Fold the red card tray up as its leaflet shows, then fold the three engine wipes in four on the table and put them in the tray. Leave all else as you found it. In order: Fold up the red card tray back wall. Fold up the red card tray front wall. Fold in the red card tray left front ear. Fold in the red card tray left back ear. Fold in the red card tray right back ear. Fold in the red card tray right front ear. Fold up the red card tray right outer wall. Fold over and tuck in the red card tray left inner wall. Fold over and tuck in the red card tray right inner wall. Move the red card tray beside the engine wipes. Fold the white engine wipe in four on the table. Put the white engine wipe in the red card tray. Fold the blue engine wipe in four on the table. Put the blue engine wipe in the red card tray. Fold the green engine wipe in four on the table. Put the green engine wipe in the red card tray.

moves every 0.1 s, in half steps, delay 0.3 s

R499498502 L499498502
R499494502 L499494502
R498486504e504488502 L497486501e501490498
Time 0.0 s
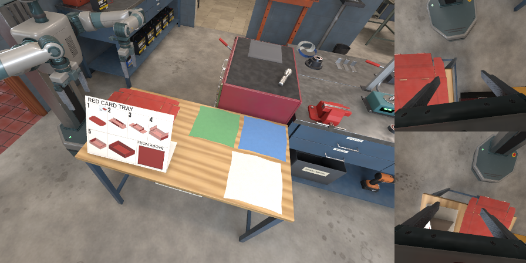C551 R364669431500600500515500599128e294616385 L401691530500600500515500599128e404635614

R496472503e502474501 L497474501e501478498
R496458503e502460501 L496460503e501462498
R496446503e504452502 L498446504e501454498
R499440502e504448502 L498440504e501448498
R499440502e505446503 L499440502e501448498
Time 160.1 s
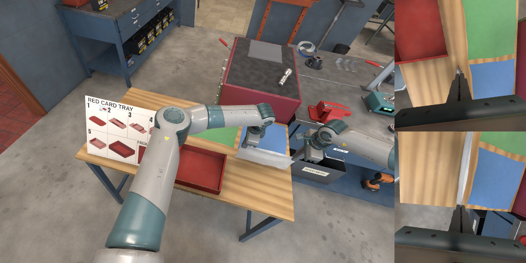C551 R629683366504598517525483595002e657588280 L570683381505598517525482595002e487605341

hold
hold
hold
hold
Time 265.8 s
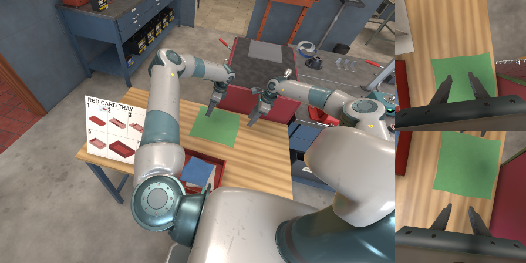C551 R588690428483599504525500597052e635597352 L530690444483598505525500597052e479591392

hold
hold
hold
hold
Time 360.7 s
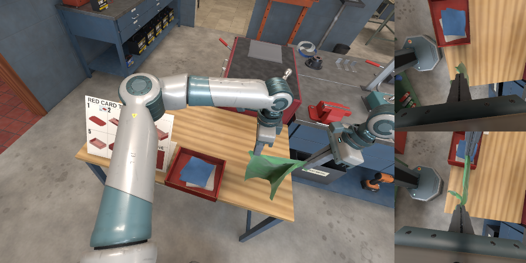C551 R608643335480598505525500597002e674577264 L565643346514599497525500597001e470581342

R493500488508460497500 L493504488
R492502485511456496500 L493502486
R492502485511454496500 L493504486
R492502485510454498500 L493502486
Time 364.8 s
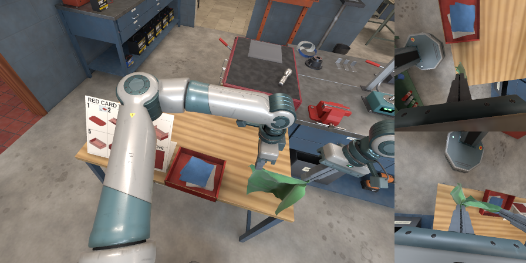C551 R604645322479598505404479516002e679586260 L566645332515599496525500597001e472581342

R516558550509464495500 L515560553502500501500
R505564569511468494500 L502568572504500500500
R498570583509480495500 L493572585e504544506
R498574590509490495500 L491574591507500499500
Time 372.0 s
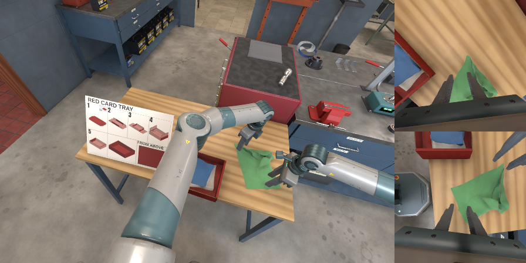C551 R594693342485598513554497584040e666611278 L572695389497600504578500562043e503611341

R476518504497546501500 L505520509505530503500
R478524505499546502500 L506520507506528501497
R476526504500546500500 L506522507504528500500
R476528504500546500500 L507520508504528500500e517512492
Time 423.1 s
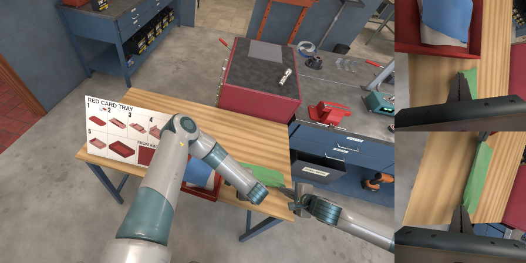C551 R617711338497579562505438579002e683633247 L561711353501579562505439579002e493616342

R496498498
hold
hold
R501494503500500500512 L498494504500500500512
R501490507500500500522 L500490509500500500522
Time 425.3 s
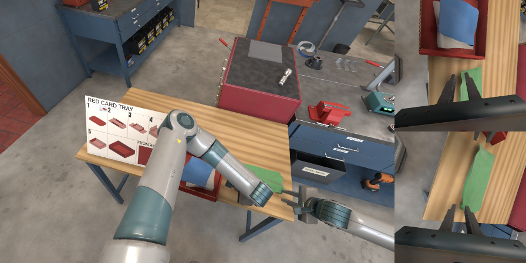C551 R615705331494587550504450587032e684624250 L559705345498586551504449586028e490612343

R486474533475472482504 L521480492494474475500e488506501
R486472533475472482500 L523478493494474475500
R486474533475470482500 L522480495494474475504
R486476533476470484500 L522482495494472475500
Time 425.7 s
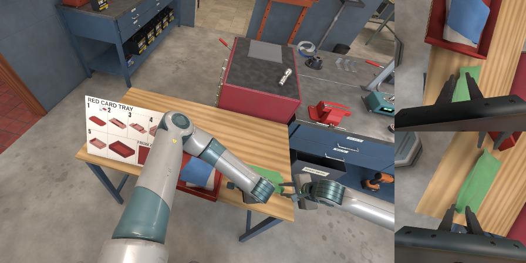C551 R613701337495593535485464592036e678615263 L563702344503588547483454587034e488613343

R485478533476470484504 L523484498494472475500
R483482532478468490500 L523490498493470477500
R478490532480466495503 L525496499494470480505
R475500530482464500500 L525500499495468482500
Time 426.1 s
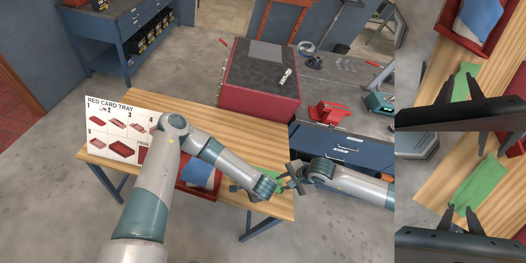C551 R611698343500598521466480592040e670609274 L568699343509589545463461584038e486615343

R472506527483464503500 L527502499494468484500
R473508525484464506500 L526506501493468486500
R471510524484462506505 L526506501493468486505
R471510524486462507500 L525508499494468484500
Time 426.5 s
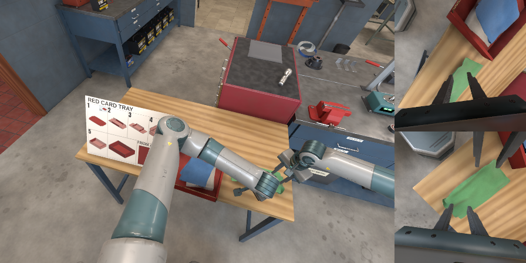C551 R608696349500600509447492584043e662608282 L572698343511589543444470577043e487620342

R470510526486462507500 L524506500496468485500e519526491
R473508525486464507500 L524506500496468485500e519524491
R473510525484464506505 L526506501494466484505e522524491
R476510524484462506500 L526506501494466484500e519524491
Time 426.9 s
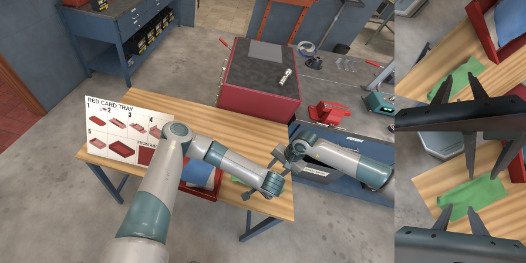C551 R603698353495600498430498571048e654611288 L577700344511590542427478565048e491625341

R475510526486462507503 L526506501494466484500
R475508526486462507500 L526506501494468484500
R473510525486464507500 L527506499494468484505
R473508525484464506500 L526506501494468484500
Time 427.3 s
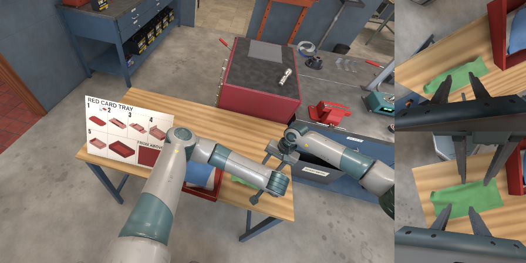C551 R599700358492599487416501554056e643614295 L581701344510591541414487550053e494629340

R476508522484464506500 L524506500495470487500
R482504514489474504500 L517504501498478490500
R491502505495486502503
R498498499500496500500
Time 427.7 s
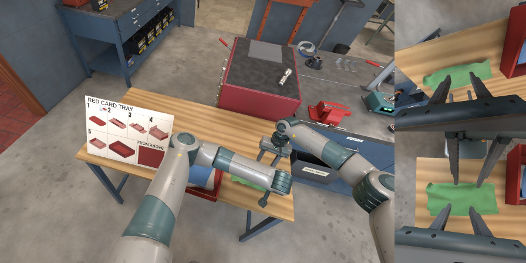C551 R594702363492597476406500534056e627618302 L586703344511591539405497532058e497633338

hold
L499496497500500500500
hold
hold
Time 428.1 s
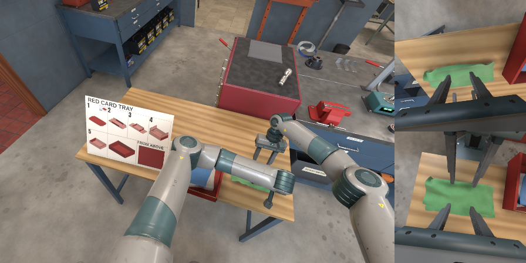C551 R593703364492595471403500525059e622619304 L588703345511591540403500525058e498635337

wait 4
R501498494 L501498498
hold
hold
hold
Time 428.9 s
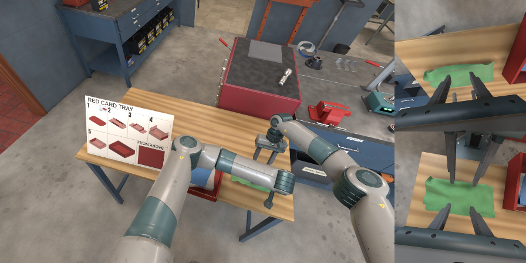C551 R593703364492596472403500525059e622619304 L588703345510591539403500525058e498635337

L499498497
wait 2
R496514503497496501505 L500516504497496501506
R493528506493494501500 L501532512497494501500
R491538505493494501500 L502542514497494501500
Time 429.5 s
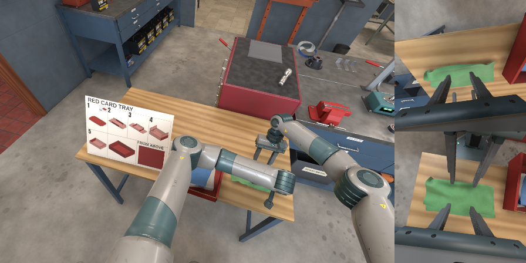C551 R593703364492596472403500525059e623619303 L588703345510591539403500525058e499635337

R496538500 L499542511e503518493
R497532496 L499532502
R499524493 L499522493
R498518490 L500514491
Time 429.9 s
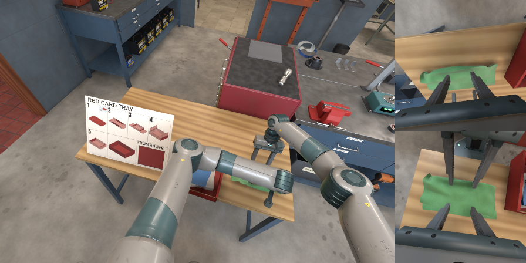C551 R592709365492594468403500523064e613624305 L588709347509592538402500522064e499638336

R500514491 L498510490
R501510494 L498508495
R500508496 L498508495
hold
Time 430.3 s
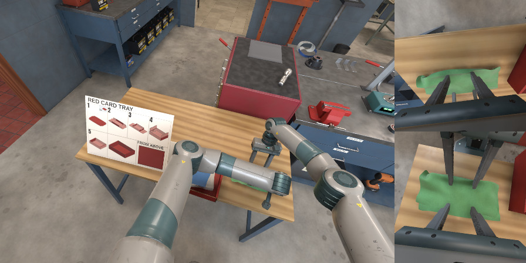C551 R592713365493594468403500523064e612626305 L588713346509592538402500522064e500639335

R498502495 L499504497
hold
hold
R500502496500500500496 L498504499498500499496
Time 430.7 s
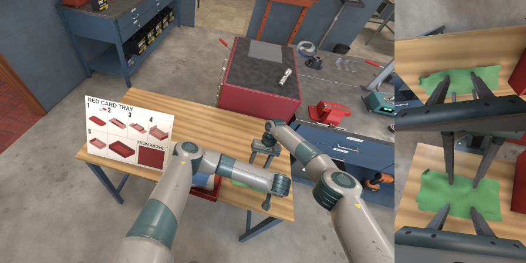C551 R592714365493595468403500523064e611627305 L588713346509592539402500522064e500640335

hold
hold
hold
hold
hold
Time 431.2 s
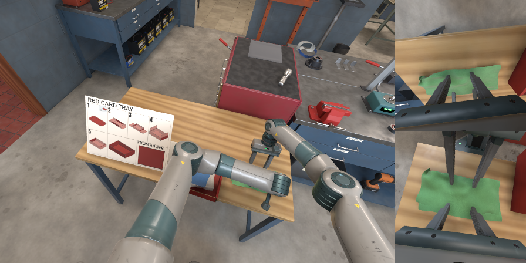C551 R592714365493595468403500523060e611627305 L588713346509592538403500522060e499640335

R498502495500500500495 L499504497500500500495
hold
hold
hold
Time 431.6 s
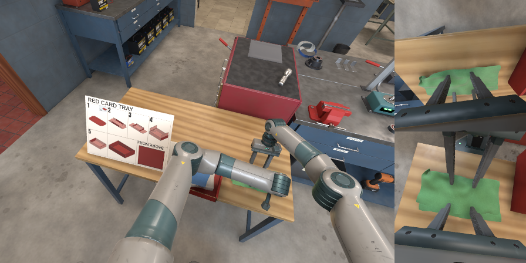C551 R592714365493595468403500523055e611627305 L588713346509592538402500522056e499640335

R498502495500500500495 L501504498500500500495
hold
R500502496500500500494 L498504499498500499493
L498504499
hold
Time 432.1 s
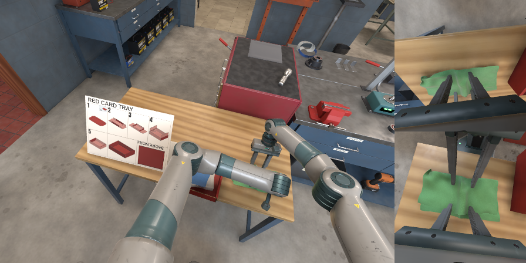C551 R592714365493595468403500523050e611627305 L588713346509592539402500522050e500640335

L498504499500500500500
R500502496500500500492 L498504499500500500493
hold
L501504498
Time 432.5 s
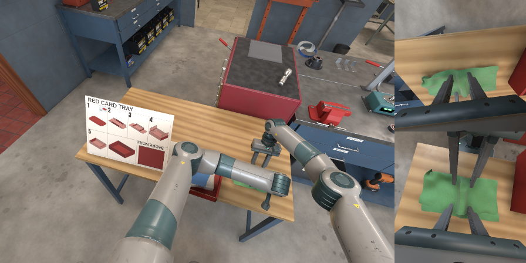C551 R592714365493595468403500523044e610627305 L588713346509592538403500522043e499640335

hold
hold
R498502495502498501493 L501504498500500500493
hold
hold
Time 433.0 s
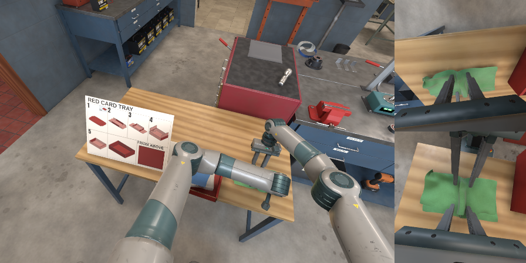C551 R592714365493594468403500523036e610627305 L588713346509592538403500522037e499640335

R498502495500500500500
hold
R498502495500500500493 L499504497500500500493
hold
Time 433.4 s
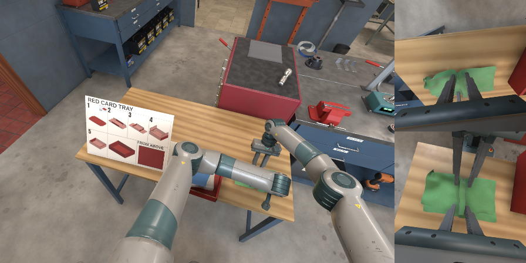C551 R592714365493595469402500522029e611627305 L588713346509592538402500522030e500640335

R501502494500500500493 L499504497500500500492
hold
R500502496500500500494 L498504499498500499494
hold
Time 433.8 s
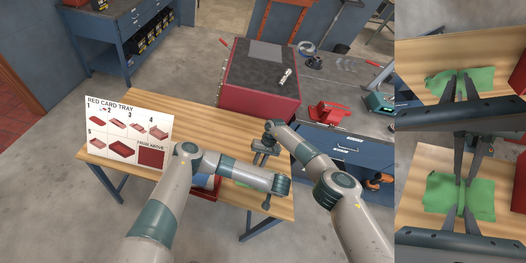C551 R592714365493595469402500522016e611627305 L588713346509592539402500522016e500640335

R500502496500500500493 L498504499498500499495
R500502496500500500493 L498504499500500500495
R500502496500500500494
R500502496500500500494 L499504497
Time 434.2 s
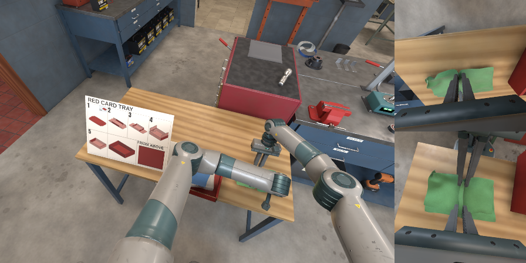C551 R592714365493595468402500522012e611627305 L588713346509592538403500522003e499640335

R498502495500500500494
hold
hold
R500502496
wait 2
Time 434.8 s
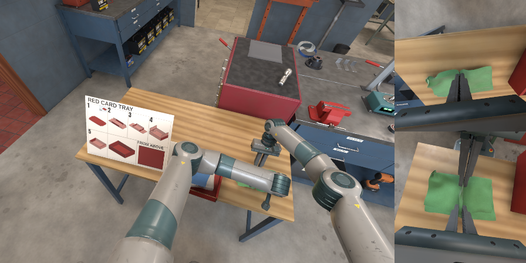C551 R592714365493595468402501522011e611627305 L588713346509592539402500522003e499640335

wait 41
R500500496 L499502497
R500498496 L499500497
R500496496 L499498497
R500494496 L499496497
hold
hold
hold
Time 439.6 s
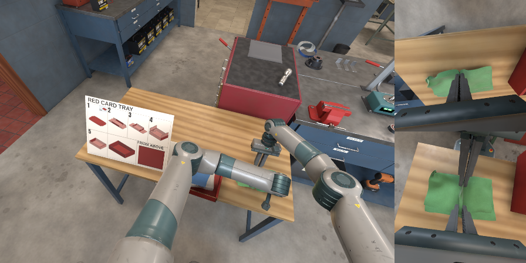C551 R592714365493595468402500522011e611627305 L588713346509592538403500522003e499640335

hold
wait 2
R499500497500500500510
R499502497500500500494
R499502497500500500490
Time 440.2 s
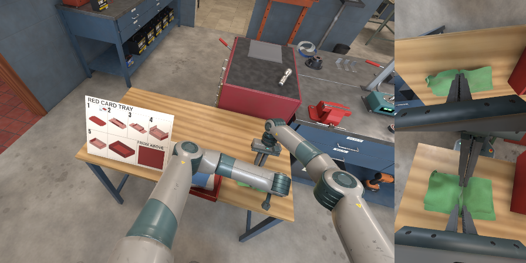C551 R592713365493595468402500522011e612626305 L588713346509592538402500522003e499640335

R499500497500500500490 L498498499
R500500496502500501493
R500500496502500501493
R500500496500500500494
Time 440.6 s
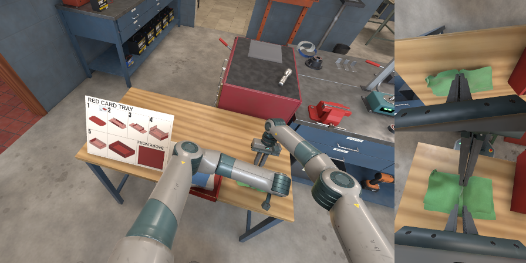C551 R592714365493594468402500522014e610627305 L588713346509592538403500522002e499640335

R500500496500500500494
R498500495500500500494
hold
hold
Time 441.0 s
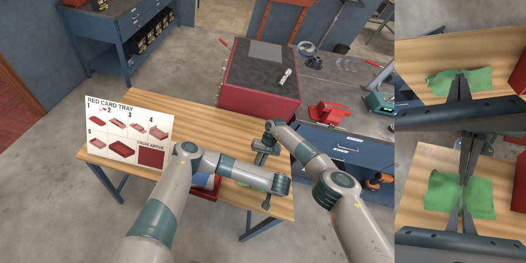C551 R592714365493594468402500522011e610627305 L588713346509592538403500522002e499640335

hold
hold
R497496492501500498510
R496492489501500498513
R492490489
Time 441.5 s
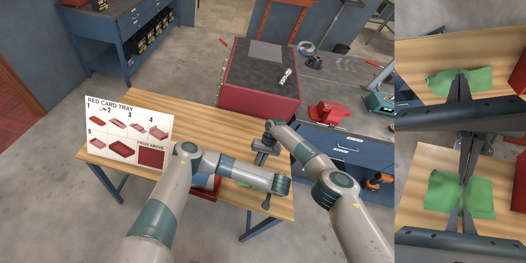C551 R592714365493594468402500522011e610627305 L588713346509592538403500522002e499640335

R490490493
R489496495
R493502497
R497506496
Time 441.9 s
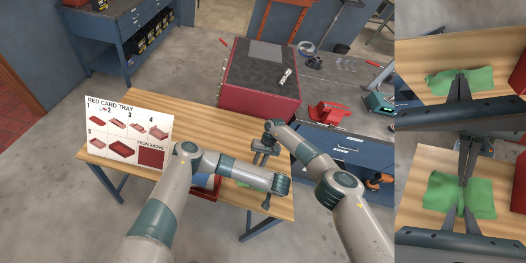C551 R591713365493595468402501522024e612626305 L588713346509592538403500522002e499640335

R500506496500500500494
R503504495
R505502494500500500492
R508502493
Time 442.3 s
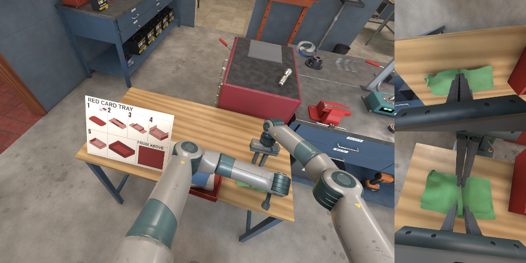C551 R590714365493595468402501522020e611627305 L588713346509592538402500522002e499640335

R508502493500500500493
R508502493500500500493
R508502493500500500495
R508500493500500500495
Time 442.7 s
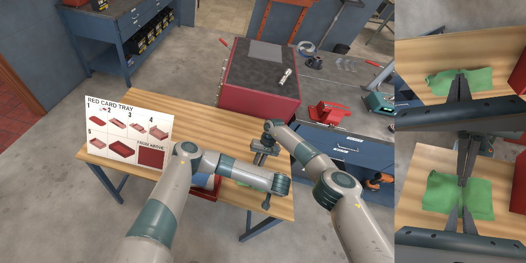C551 R591714365493595468402500522010e612627305 L588713346509592538402500522002e499640335

R503502493
hold
hold
hold
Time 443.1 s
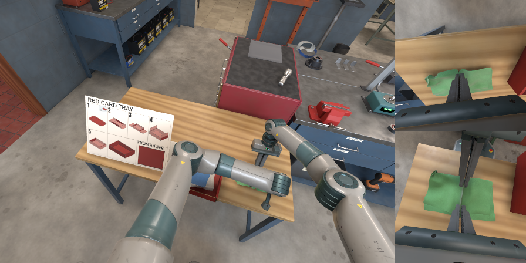C551 R592713364493595468402500522006e613626305 L588713346509592538402500522002e499640335

hold
R500500496 L501496498
R500494496
R500492496 L501492498
R501490494 L499490497
R500490496
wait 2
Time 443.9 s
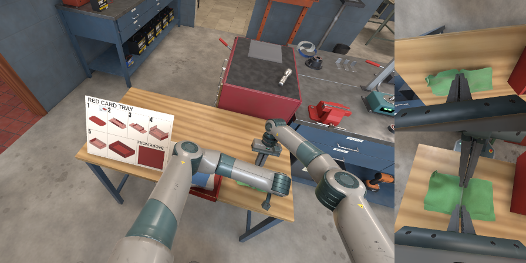C551 R592713364493595468402500522006e614626305 L588712346509592538403500522002e499640335

hold
R501468494500506500500 L496470498500506500500
R503440493500514500500 L496442500500514500500
R509418495502526501500 L491418505500524500500e471444524
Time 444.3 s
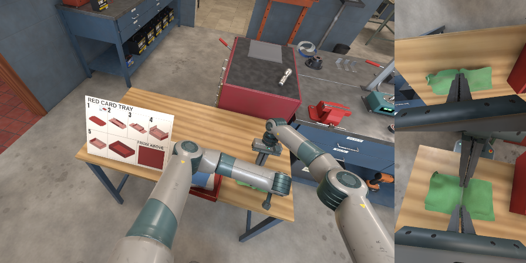C551 R592712364493595468402500522006e614626305 L588712346509592538403500522002e499639335

R510416498502534501500 L487416509500534500500e461438526
R512418503500542500500 L485418517500540500500
R511422510499546502500 L484424524500544500500
R511428514499546502500 L483428532500546500500
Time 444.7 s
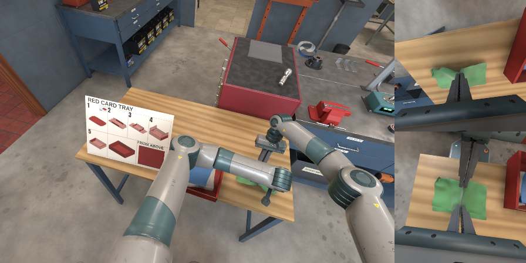C551 R594701364489595470406500534006e623619303 L587701346514592537406500534003e495632339

R509434518499546502500 L483436536500548500500
R509446519500546500500 L484446543500548500500
R509456524500548500500 L485456546500546500500
R508468526500548500500 L485468550500546500500
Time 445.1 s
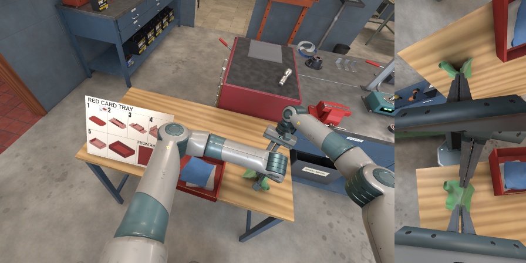C551 R596688367481595474419500558006e629612302 L584688352523592532419500558003e485622342

R507476528499548502500 L487478551500546500500
R506486525499546502500 L488486554500546500500
R506490525502546501500 L488490554500546500500e473490501
R504496524502546501500 L491494553500548500500e482492500
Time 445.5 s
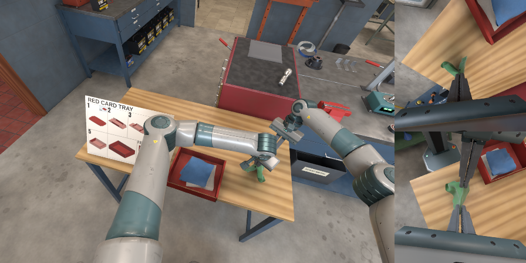C551 R597682372475595480438500579006e631610301 L582683360531592524438500578003e476617343

R503496521502546501500e506496501 L491496553500548500500
R501498521500546500500 L491498551503548499500
R501496521500548500500 L492498549503546499500
R501498516500548500500 L494500546503546499500
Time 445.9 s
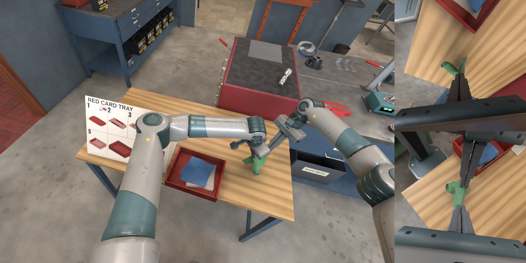C551 R598682376470594488462500593004e633609300 L580682370536592514462501593002e472615344

R500498513502548501500 L495498544500546500500
R500498509502546501500 L498498541500548500500
R497498505502546501500 L498498537500548500500
R496500500500546500500 L501500531503548499500
